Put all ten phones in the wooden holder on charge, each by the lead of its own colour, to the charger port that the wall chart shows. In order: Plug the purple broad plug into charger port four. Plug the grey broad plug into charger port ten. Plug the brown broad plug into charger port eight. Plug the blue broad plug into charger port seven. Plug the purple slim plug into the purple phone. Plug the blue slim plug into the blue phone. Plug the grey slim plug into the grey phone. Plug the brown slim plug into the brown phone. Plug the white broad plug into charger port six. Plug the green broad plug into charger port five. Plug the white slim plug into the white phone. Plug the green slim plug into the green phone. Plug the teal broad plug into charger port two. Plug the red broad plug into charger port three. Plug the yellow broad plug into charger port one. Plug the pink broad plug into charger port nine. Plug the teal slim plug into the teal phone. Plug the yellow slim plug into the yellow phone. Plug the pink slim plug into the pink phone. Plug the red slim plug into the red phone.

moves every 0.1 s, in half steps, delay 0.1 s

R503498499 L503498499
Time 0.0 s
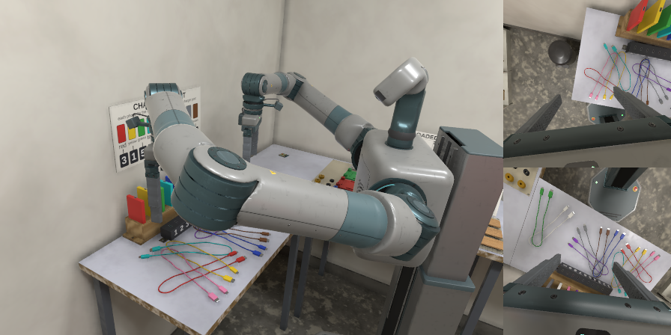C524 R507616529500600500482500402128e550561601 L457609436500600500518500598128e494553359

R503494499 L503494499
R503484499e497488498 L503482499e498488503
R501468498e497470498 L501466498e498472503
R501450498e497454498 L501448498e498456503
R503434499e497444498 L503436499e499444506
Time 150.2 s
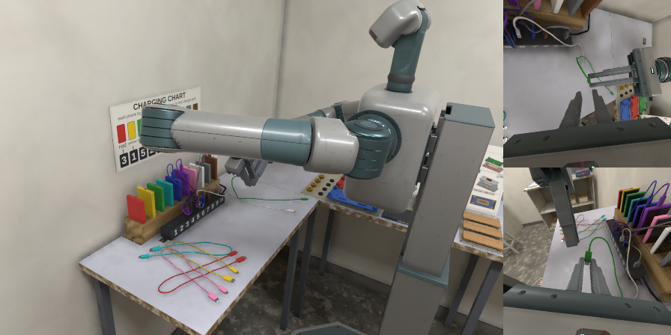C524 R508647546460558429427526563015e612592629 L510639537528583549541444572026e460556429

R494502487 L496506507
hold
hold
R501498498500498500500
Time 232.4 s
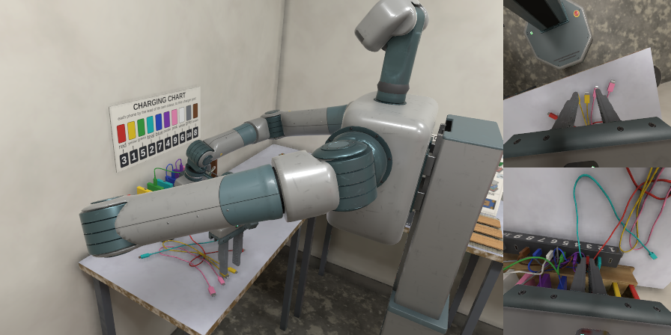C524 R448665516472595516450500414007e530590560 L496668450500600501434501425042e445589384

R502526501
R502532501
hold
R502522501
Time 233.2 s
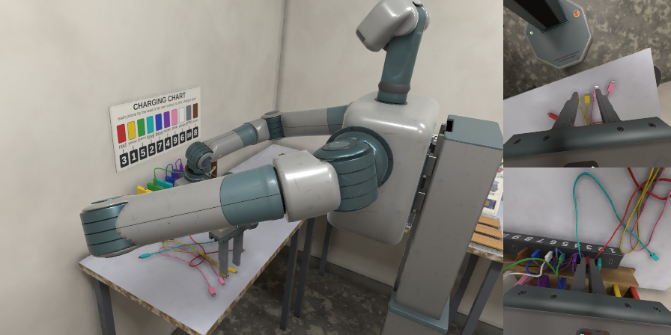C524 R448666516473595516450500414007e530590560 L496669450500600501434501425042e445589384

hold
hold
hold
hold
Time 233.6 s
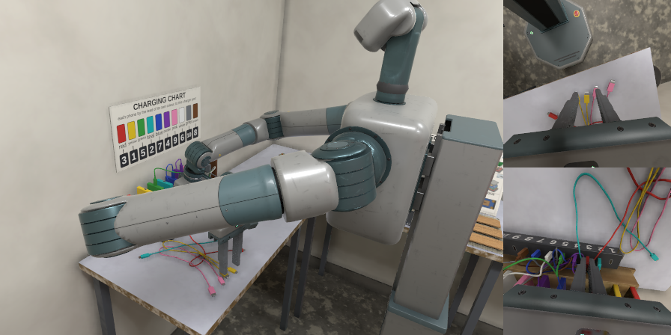C524 R448666516474595516450500414007e530590560 L496668450500600501434501425042e445589384

hold
R502496501499500502511 L509506493499506502478
R503494499 L514514488499512502500
R507488497 L522530483499518502500
R510474495 L523544481500520500500
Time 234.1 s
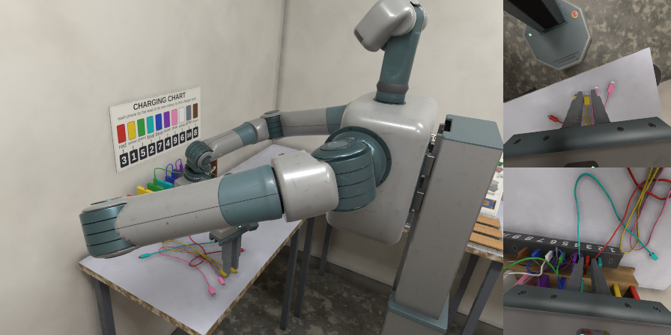C524 R448666516473595516450500414017e530590560 L497670449500600500431500427020e445589384

R520450491 L519550484498518499500
R530430485 L512546488
R549412473 L505534496
R567402463501500498508e505460519 L501522503
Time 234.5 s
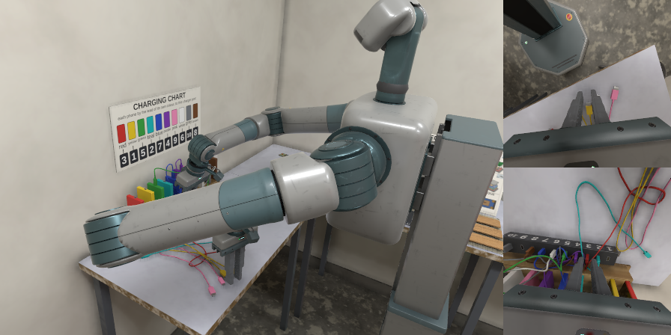C524 R451658514473595516450500414018e530587562 L499677447500600499425500434020e446594383

R581404455498498499500 L494510510
R584414453496498500500 L489504514
R572436457489498498500 L483500520
R559458463485498498500 L480498525e495488516
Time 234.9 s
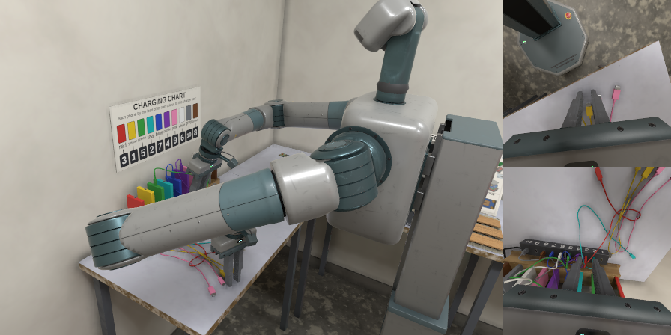C524 R462644507472595514450498413026e532581566 L498679448500600499425500434020e447596383

R545476468479498499500 L480498525e495488516
R536486471477498500500 L482498522e496488514
R533490473477496500500 L488498516
R531492472476496502500 L494498510
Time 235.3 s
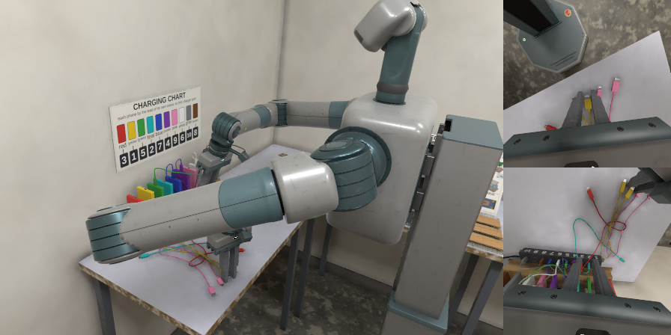C524 R469640502472596504451489413026e535581569 L495679452500600499425500434020e446594385

R531492472474496501500
R530492474474496501500 L502500501502500501480
R529492475474496501500
R529492475476496502500 L503498499
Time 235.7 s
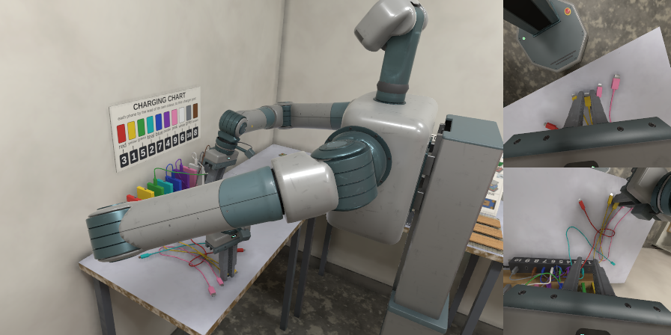C524 R474638498472595488454476415026e542584574 L494679453500600500425500434015e446594386

R530492474476496502500 L503486499
R530490474476496502500 L500472500
R532492475476496502500 L496450507505506499500
R530490474476496502500 L488434516513514494500
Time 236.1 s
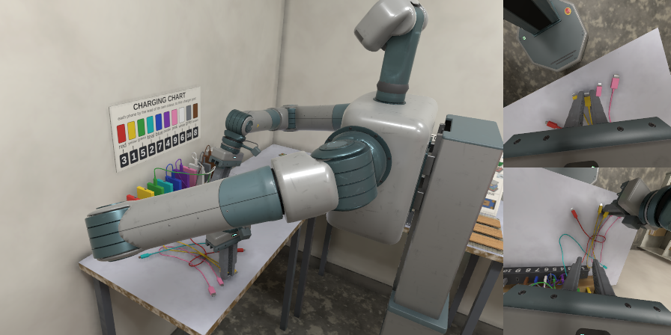C524 R479637494471593475456464418026e548588577 L494676453500600501425500434015e446592385

R530490474476496502500 L476428532526530488500
R530490474476496502500 L462428547541544483500e494442405
R530490474474496501500 L452434560556556480500e503446383
R527490474476496502500 L445436568567562482500
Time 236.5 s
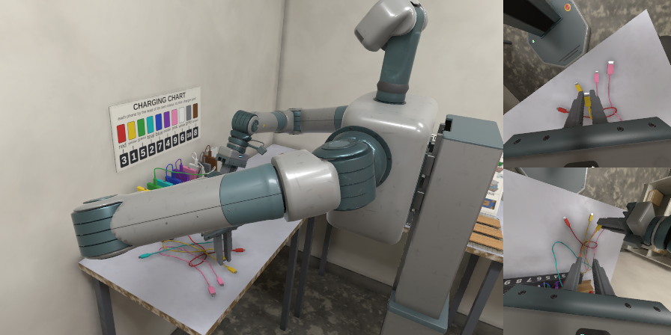C524 R483636490471589464457455422026e553591580 L490666458508599514416514448015e444586378

R525490478478498501500 L442438570571560487500
R522490483483498501500 L441438567572556492500e519474406
R515494486486498501500 L444442562570550496500
R505502491 L445444560570546500500
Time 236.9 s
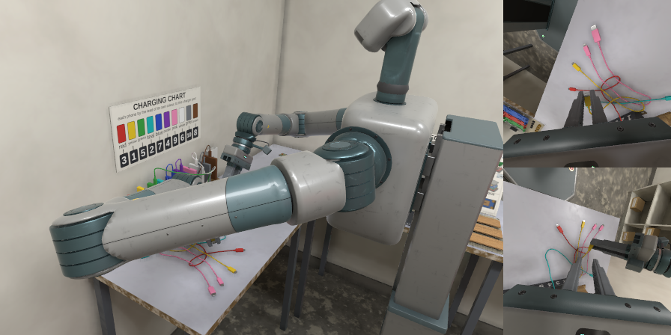C524 R486635487471584454459446427026e558595582 L482657468525587543407533487015e446580361

R494508494 L449446558568540504500
R480516495 L453452558565536504500e523554470
R467524497 L461462561561530507500
R463528499 L477478554548522506500
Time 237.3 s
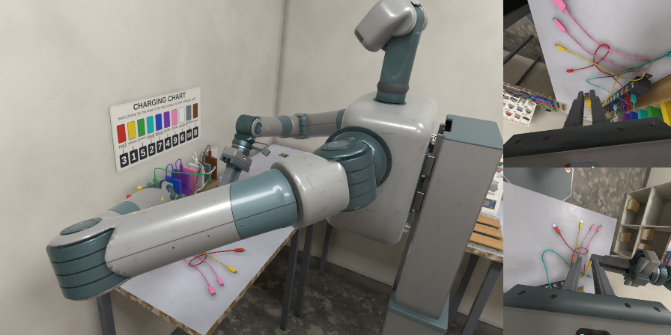C524 R485636486472583451459444428026e560596581 L474649478537568563407531521015e449582353

R465528500 L492494544532514505500
R475520499 L503500530
R487512499
hold
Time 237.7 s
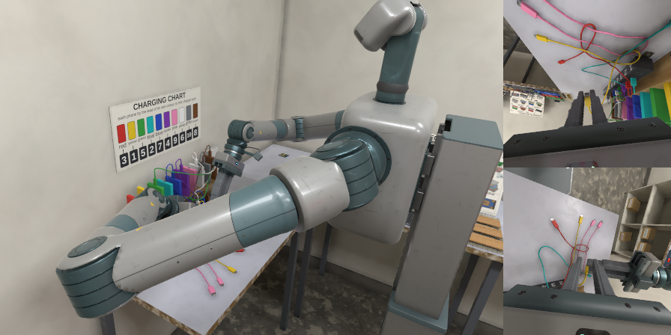C524 R479641486472583451459444428026e557599579 L472648485541557571409525533015e451591354

hold
R500498500
hold
hold
hold
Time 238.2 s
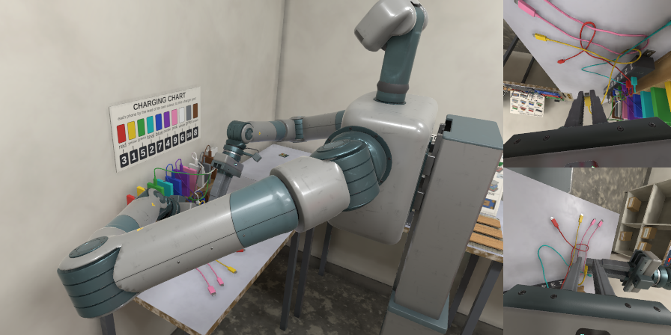C524 R479641486472583451459444428026e556599578 L472648485541557571409524533015e451591354

R497500501
R492504502
R482508503
R474512505
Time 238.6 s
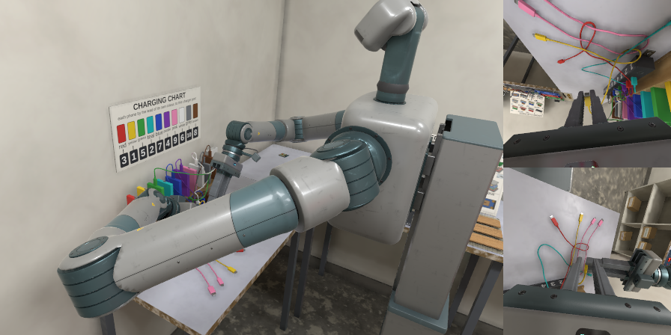C524 R478642486472583451459444428026e556599578 L472648485541557571409524533015e451591354

R471512506
R471512506
R478510505
R486506503
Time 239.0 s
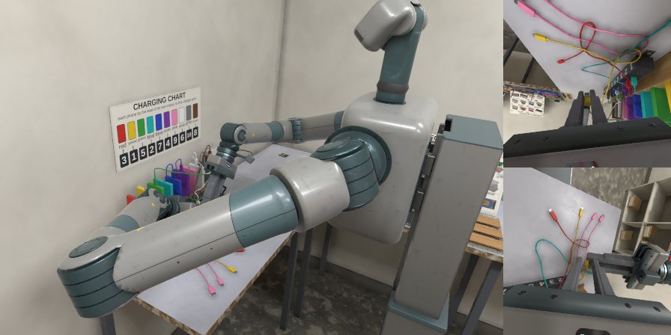C524 R473644487472583451459444428026e554600577 L472648485541557571409524533015e451591354

hold
R498500499
hold
R502498501500500500474
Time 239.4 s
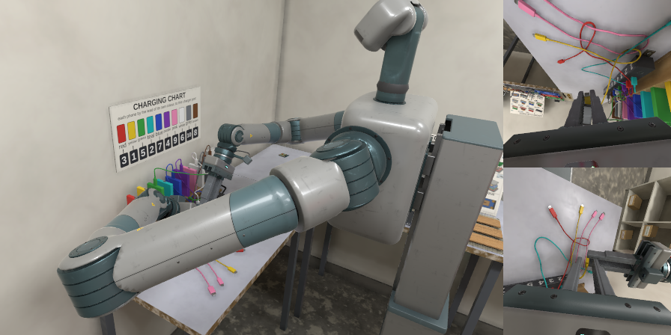C524 R471645487472583451459444428026e553600576 L472648485541557571409524533015e451591354

R502498501
hold
hold
hold
hold
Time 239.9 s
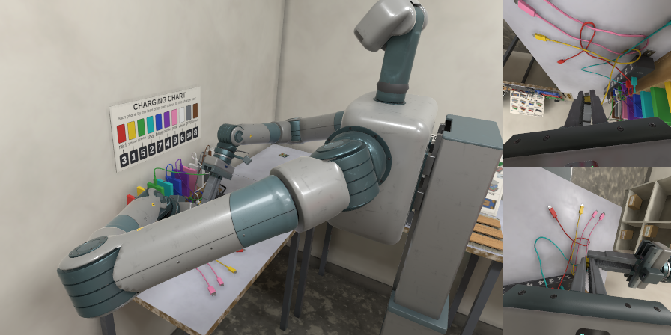C524 R471645487472583451459444428007e553600576 L472648485541557571409524533015e451591354

L503500499500500500515
hold
R503498499
L502498501
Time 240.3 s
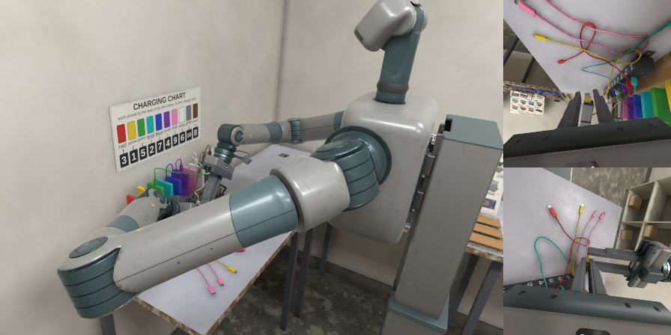C524 R471645487472583451459444428007e553600576 L472648485541557571409525533030e451591354

L500494493
L494488480
R499500502502500501500 L490488454491496499500
R490502505508502502500 L492492428477490500500
R474508512521504503500 L504502409461482500500
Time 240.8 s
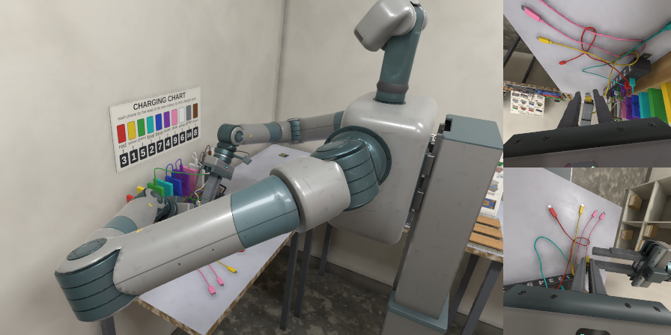C524 R471645487472583452459444428007e553600576 L471647481541558571409525532030e452590351

R453516523538508507500 L518516404446474500500
R433522534555512510500 L531530402436468501500
R415526544568514511500 L537538403430460504500
R402526551578518514500 L540540403428456508500
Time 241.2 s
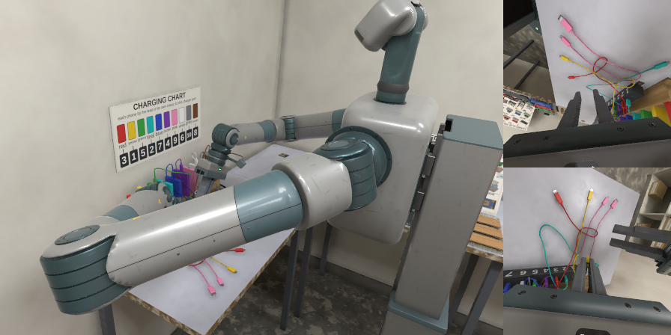C524 R463648491467590470458458420007e546597572 L473650466532576556406532511030e452579345

R401528552580518515500 L542540399426448511500e476468544
R405528550574516517500 L545542394422444516512
R424532541557512513500 L544542391427442521500
R446538531539508509500 L543542397433446525500
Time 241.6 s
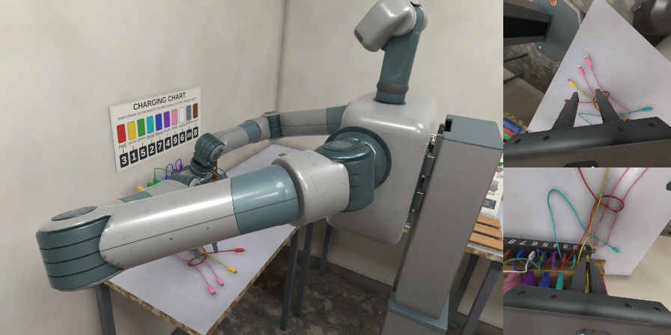C524 R447653498460591511452490413007e529590559 L480657449516595528407523473042e449574350

R469540521522504506500 L537544415449456523500
R483536513 L531548437465470516500
R491526507 L522544460479482508500
L513536478e499520521
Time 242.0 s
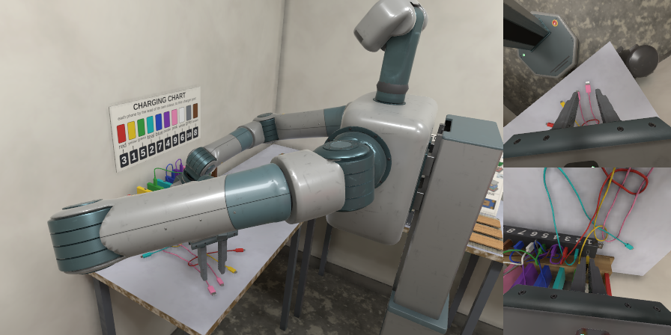C524 R441660502458587524450499413007e523591551 L486665436501600502415502447042e446579362

L508522491
R502500501
hold
hold
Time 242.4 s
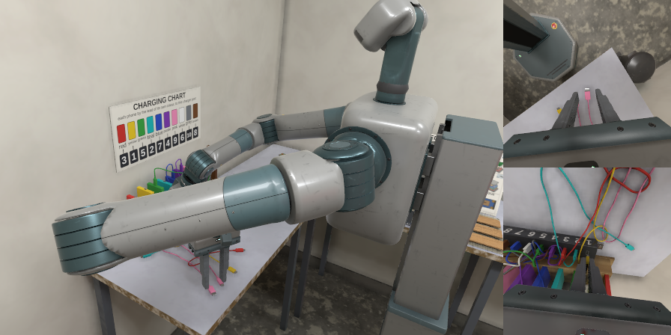C524 R441661502458587524450499413007e523592551 L486668434500600500416501446042e446580363

hold
hold
R502510501
R501520503
R501524503
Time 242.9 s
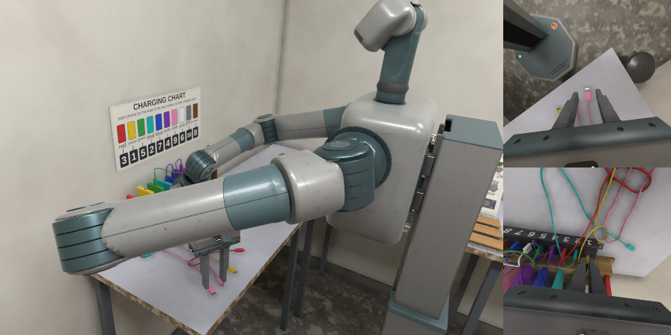C524 R441661502458587524450499413007e523592551 L486668434500600500416501446042e446580363

R502518501
R504510500
R506504501
R507502500
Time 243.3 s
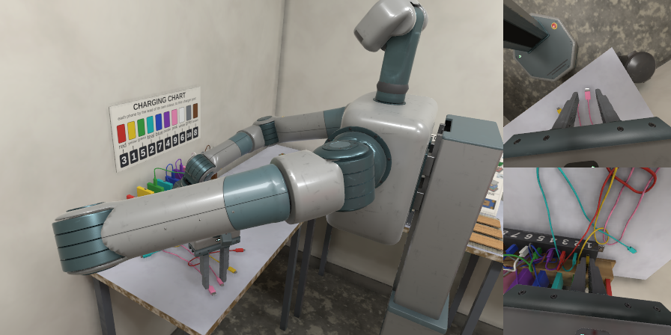C524 R441664502457587524450499413007e524593550 L486668434500600500416501446042e446580363

R507502497
R507502497498500496500
R507502497495500490500
R504504500489500479500
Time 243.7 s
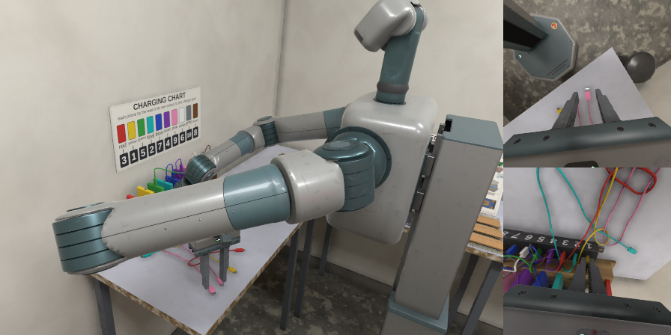C524 R441664502458587524450499413007e524594551 L486668435500600500416501446042e446580363

R501504503484500472500
R499506502483500474500
R499508502486500480500
R499508502491500488500
